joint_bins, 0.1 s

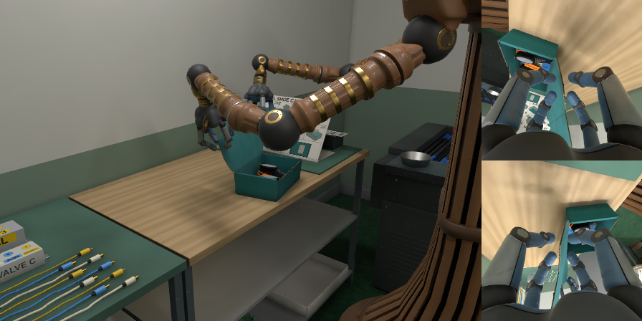R joints 39 63 -69 76 84 -95 -99, 763 -175 214, -14 42 -90, -64 65 40, 42, tips 0 -32 177, 31 0 177, 0 30 177, -30 0 177. L joints 44 59 -68 87 78 -94 -81, 748 183 221, -2 -41 -91, 45 81 -38, 41, tips 0 32 177, 29 0 177, 0 -29 177, -29 0 177. Torso joints 461. Base. Camera 34 1404 642, 43 -84 -33, -89 -46 -1

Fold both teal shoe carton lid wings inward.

128 128 128 128 128 128 128 46 128 127 129 130 128 129 128 130 129 127 128 129 128 128 128 128 128 128 128 44 128 128 129 129 128 129 128 127 129 127 128 129 128 128 128 128
